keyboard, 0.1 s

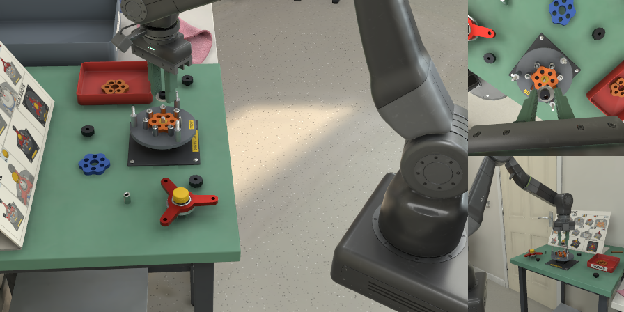R -113 746 1075, 1 100 0, -77 0 64, 28. Base. Camera 1705, 2 64 77, 100 -3 0

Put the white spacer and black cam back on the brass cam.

> a1 f10 s1 q1 x4
